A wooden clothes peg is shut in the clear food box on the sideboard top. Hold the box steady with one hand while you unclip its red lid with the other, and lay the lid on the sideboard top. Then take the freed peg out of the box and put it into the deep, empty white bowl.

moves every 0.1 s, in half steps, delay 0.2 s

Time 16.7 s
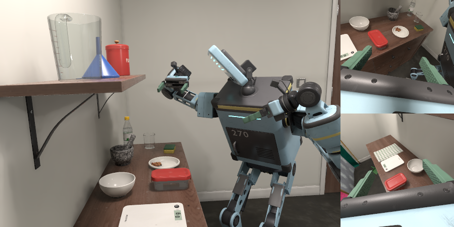C510 R498526553466537414406495535110e499533670 L576550488432546557565501576110e653591458

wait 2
Re513486508
Re523478513
Re525476513
Re525476513
Re529472514
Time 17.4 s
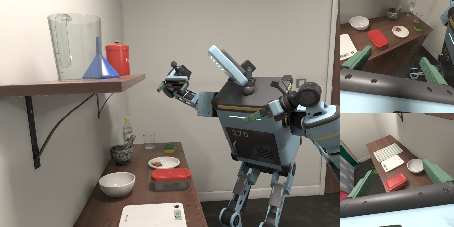C510 R498526553466537414406495535110e503529673 L576550488432546557565501576110e653591458

Re534468514
R500500500e537466513
Re539466511
R489510505499500496500e519494512
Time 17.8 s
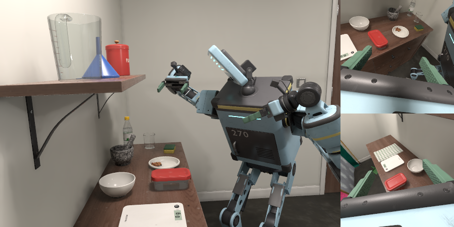C510 R498526553466537414406495535110e510522676 L576550488432546557565501576110e653591458

R476526511495500489500e484540512
R466542514494500485500e465572510
R460552513494500483500e461586507
R462554511496500483500e478570511
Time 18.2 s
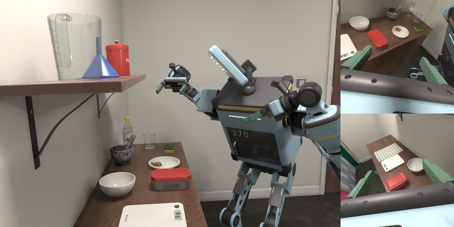C510 R495530555468537413406500535110e509529678 L576550488432546557565501576110e653591458

R463566507497504479500e504532515
R461586505499508472500e513506512
R467596494502510468500e492510497
R479594477506512467500
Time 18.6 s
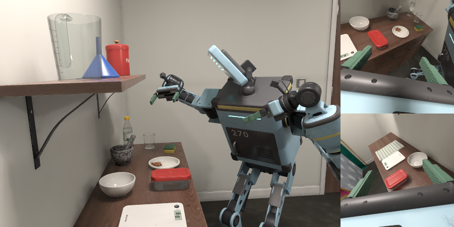C510 R487544556473539412408516536110e507538681 L576550488432546557565501576110e653591458

R491570477507508475500 Le517490496
R497530490505504489500 Le544472489
Le558460487
R502498502 L502498500e558456489
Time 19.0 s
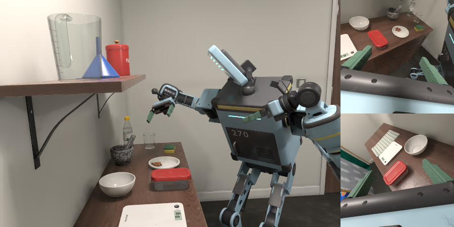C510 R483561553476547415415533542110e500544676 L575550488432546557565501576110e657588457

Le553454493
Le551452494
Le545454497
Le540456499
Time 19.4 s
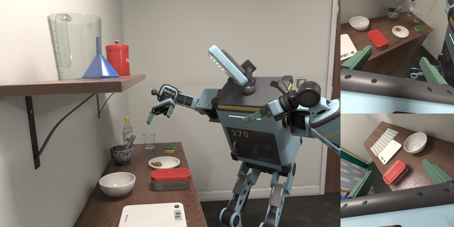C510 R483561553476548416416533543110e500545676 L576550488432546557565501576110e669577455

L500498502e536454500
Le532458502
Le528458503
Le526460505
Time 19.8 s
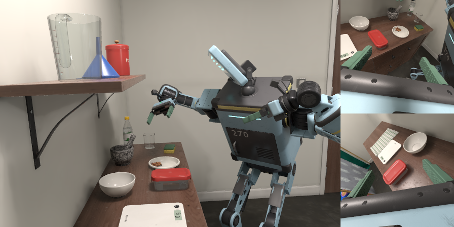C510 R483561553476548416416533543110e500545676 L576550488432546557565501576110e677568456

Le524462505
Le520468504
Le517466506
Le515464506
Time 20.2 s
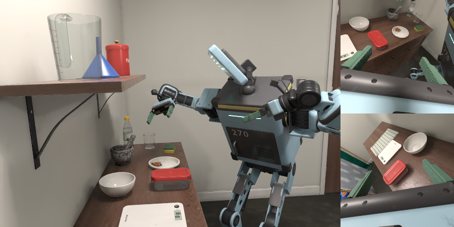C510 R483561553476548416416533543110e500545676 L576550488432546557565501576110e682560457

Le513468506
Re500500498 Le511474505
Re502496500 Le511470507
L500500500e509472507
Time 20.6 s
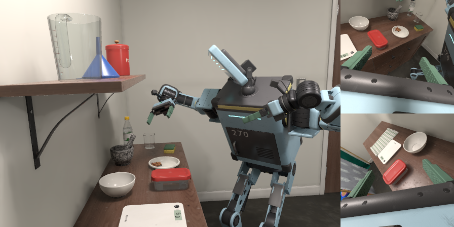C510 R483561553476548416416533543110e500544676 L576550488432546557565501576110e686552458

Le511474507
Le507474507
Le505474507
Re500504500 Le507470507
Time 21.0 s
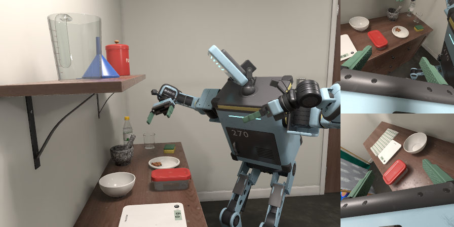C510 R483561553476548416416533543110e501544676 L576550488432546557564501576110e688546460

Le507472509
Le507474509
L498500502e505472509
Le501472508
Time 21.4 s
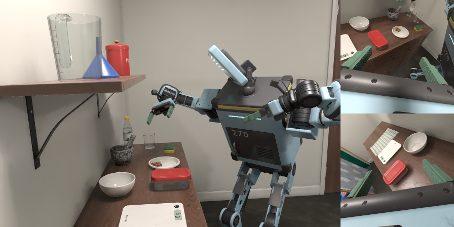C510 R483561553476548416416533543110e500544676 L576550488432546557564501576110e689540462

Le503470510
R501506494500500498500 L498502500e503476508
R502522482505504491500 L492510503500496502500
R504540470510508483500e434614431 L483520506500494502500
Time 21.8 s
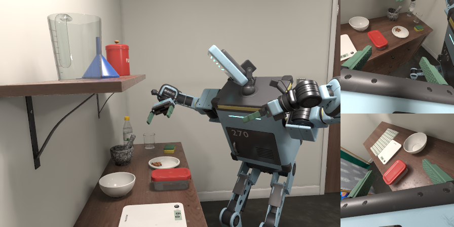C510 R483561553476548416416533543110e500545675 L576550488432546557564501576110e690534464

R505546462513512479500e433628409 L475532509502490500500e491510493
R510544453517516478500e438610381 L458552517502484502500e482522486
R517542446521518478500 L447568524501478504500e470524480
R517538442523520481500 L440576525501474504500e458498485
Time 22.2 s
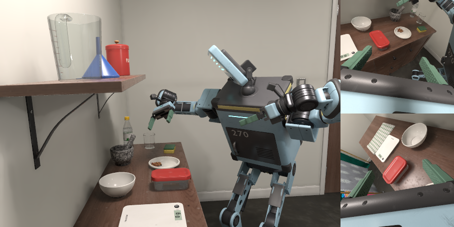C510 R484569546477558422424540551110e486570656 L571556490428545553559501580110e687537462

R517534446522524483500 L438576527501474504500
R516530454522524487500e482506385 L440572529501476504500
R515528458524524489500e489496396 L442570529503478504500
R515530462523524491500e496496403 L444568527503478504500e370400524
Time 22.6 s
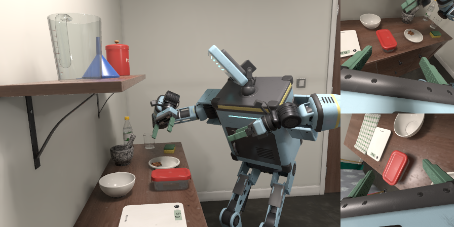C510 R489577533474573436440539569110e479577627 L558572495418542539544502590110e675531459

R515530464523524493500e499490411 L447570522502476502500e360428527
R517532464523524495500e502472422 L445574519500474502500e356468524
R519534464525526495500e503462426 L443578523501474504500e350500524
R519536464525526495500e507458426 L440578525501474504500e359532519
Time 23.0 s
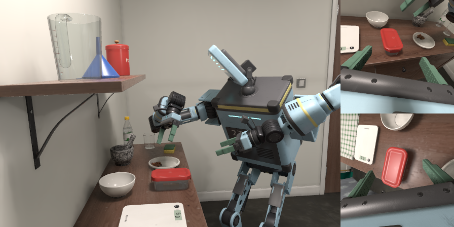C510 R492584525469584456456528585110e479574607 L546588501411539525528501596110e645517463

R520538466525526495500e513458429 L440578525501474504500e380566509
R525538465525526495500e517460428 L442576525501474504500e399594502
R527536461521528495500e523462426 L444572525501474504500e422614496
R527532463517526494500e524468434 L455560521502480502500e442598499
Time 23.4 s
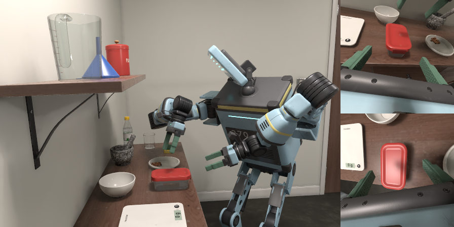C510 R497592517465592480476512596110e482565591 L533605506407536508508501600110e618530466

R524526469513520496500e525476445 L468542514502486502500e460562513
R515514480506512499500e516486468 L483522508502492502500
R505506493e505494491
L498500500
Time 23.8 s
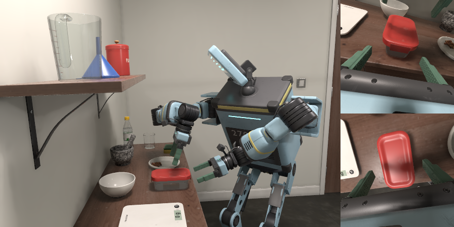C510 R502599510465594498493500600110e487559579 L524617511406535495495500600110e608545467

hold
hold
R496512501e498498504 L486504500e500514500
R492530501e495494509 L470510500e496534498
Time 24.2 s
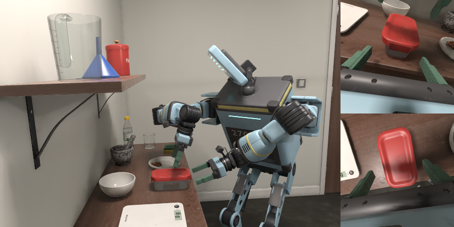C510 R502599509465594498494500600110e487559579 L524617511406534495494500600110e608545467

R488540501e495490509 L456518501e494550499
R486542500e495492509 L446522499500500500495e487550504
R486540500e497500508 L444522499e478536511
R488536501 L448518500500500500490e476522517
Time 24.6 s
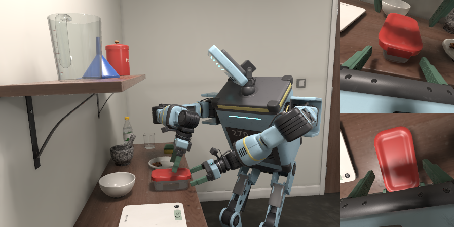C510 R500607509465594498494500600110e486558581 L514621510406534495494500600108e606554467

R488532499 L456514497
R490530499 L464514498
R494518499 L478508499
hold
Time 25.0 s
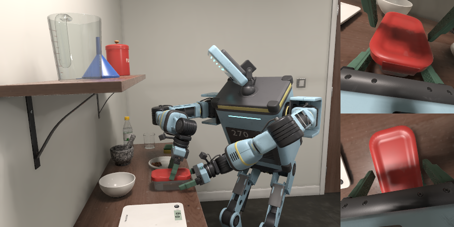C510 R497614509465594498494500600110e486560582 L504624510406534495494500600098e601559471

R500500500
R500500500500500500460 L502500500500500500460
R500502500500502498460 L500500498500500500460
R500500500500500498460 L500500498500500500460
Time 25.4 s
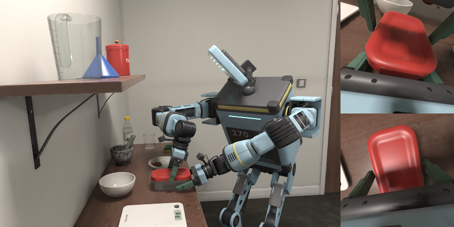C510 R497615509465594498494500600104e486561582 L503625510406534495494500600091e600559471

R500500500500500500490 L500500500500500500490
R500500500500500500490 L500500500500500500490
R500500500500500500490 L500500500500500500490
hold
hold
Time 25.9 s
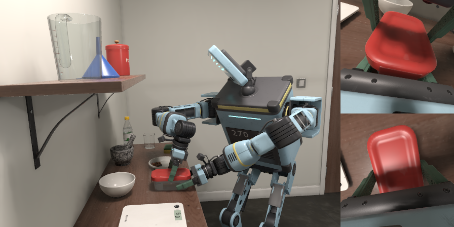C510 R497615509466594498494500600097e486561582 L503625510406534495494500600078e601559471

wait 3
R500496500 L500502500
R500492500 L500506500
R500484500 L500508500
R502476500 L500510498
R502468500
R500472500
R498470500 L500506498
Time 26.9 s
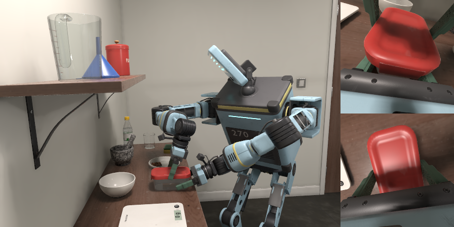C510 R497611509465594498494500600097e485559582 L503625510406534495494500600078e601560471

R496468500 L500504498
R494470499 L500502498
R496476500 L500500498
R498488500
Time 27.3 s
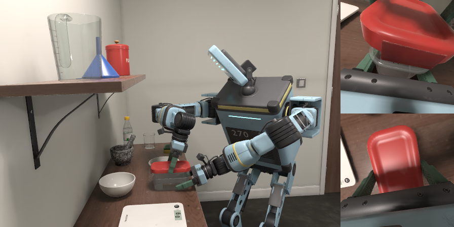C510 R496604509466594498494500600097e485555582 L503625510406534495495500600078e601559471

hold
R500500500
hold
R498500502 L500500500500500500517
R483500510
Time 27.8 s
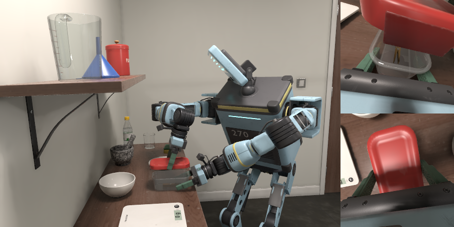C510 R496602509466594498494500600097e485555582 L503625510406534495495500600078e601559471

R465500520 L500500500500500500529
R441500535500500502500
R424500547500500504500 L502498500
R417500552e477498570 L514494502500500498500
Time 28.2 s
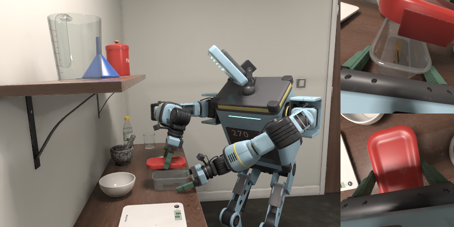C510 R488602514465594498494500600097e483555588 L503625510406534495495500600110e601559471

R415500552500500504500e481494568 L530490502
R415500552 L548484504500500498500
R417508550500500504500 L558480503499500496500
R426532545 L562478502
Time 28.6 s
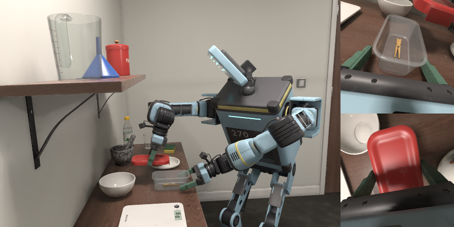C510 R469602525463593498494500600097e478555603 L510622510407535495495500600110e604556468

R437552538 L564478504500500496500
R454568529 L564480504e530470484
R468576518 L562480504500500498500e528472487
R478568511 L550482502500500498500e528478485
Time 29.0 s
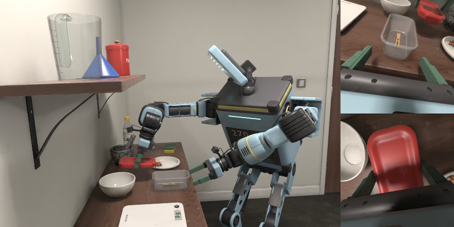C510 R455613533462593498494500600097e477559612 L524617511408538495494500600110e611550464

R489556507e500518502 L534488500500500498500e523488491
R496540503e500510498 L518494502
R498524500 L504496500
R502518502
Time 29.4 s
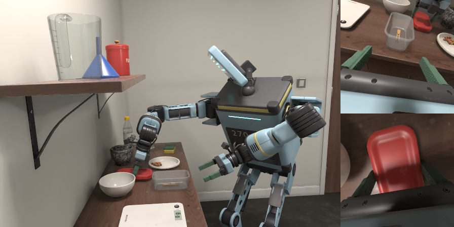C510 R452625535462592498494500600097e477564613 L532614512408539495494500600110e616546462

R502506500500500500500
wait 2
R500504500500500498511
R500498498
R502480498
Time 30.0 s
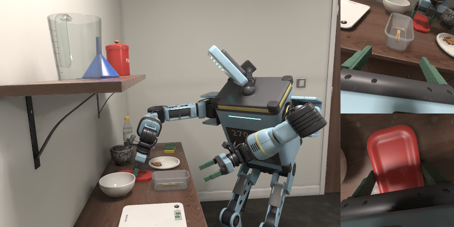C510 R452626535461592498494500600097e477565613 L532614512408539495494500600110e616547462

R506456497
R513434494
R524420489500500500489
R545424479
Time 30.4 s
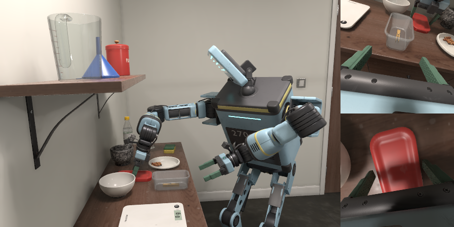C510 R453620535462592498494500600108e477561613 L532615512408539495494500600110e616547462

R566442470500500498478
R579466461
R586486458500500498486e509486447
R588496459500500496500
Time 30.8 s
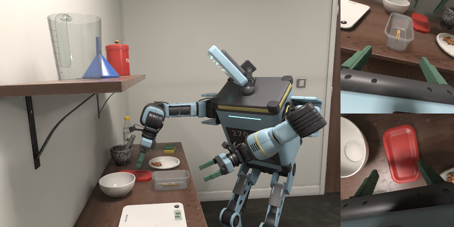C510 R464605529462593497494500600083e478557607 L532614512408539495494500600110e616547462

R588498459500500496486
R590500459
R590498457500500498487
R588498459500500496500
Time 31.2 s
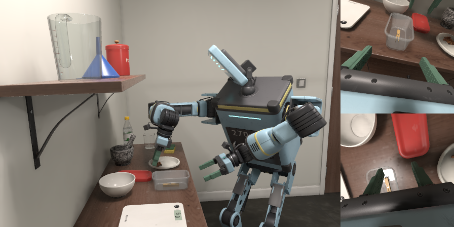C510 R484604520464593498494500600056e481556594 L532615512408539495494500600110e616547462

R584498460500500496495
R564498470e525484449
R545498479e518472466
R521498491e510480483
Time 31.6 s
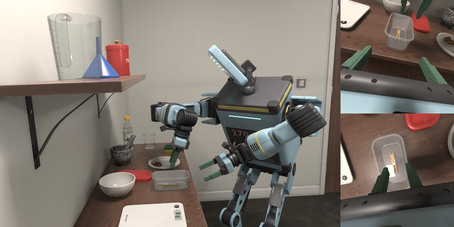C510 R503604512466594498494500600038e486555581 L532615512408539495494500600110e616547462

R506500497e502494496
Re500494502
hold
hold
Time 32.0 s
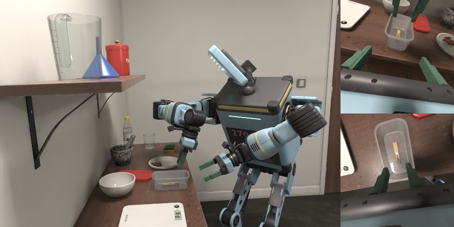C510 R507604510466594498494500600038e488552579 L532615512408539495494500600110e616547462

R490522501500500500496
R482542500500500500495
R476560499
R472568499
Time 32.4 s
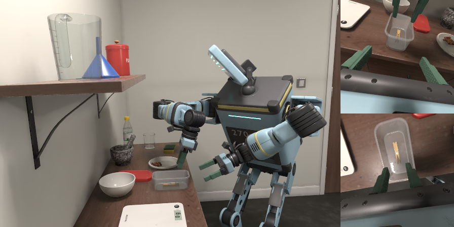C510 R506607510466594498494500600033e487554579 L532615512408539495494500600110e616547462

R474564499
R480556498
R484542498
R488528499
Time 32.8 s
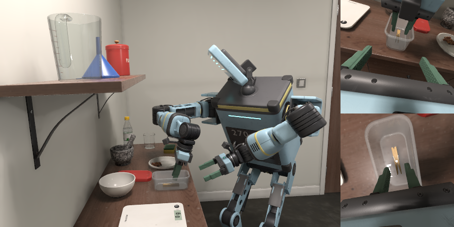C510 R500621509466594498494500600033e486561581 L532615512408539495494500600110e616547462

R494516501
hold
hold
R500500500500500500474
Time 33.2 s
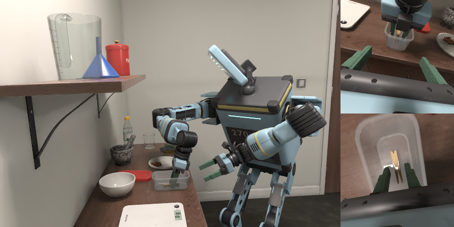C510 R498626509466594498494500600033e486563581 L532615512408539495494500600110e616546462

hold
hold
hold
hold
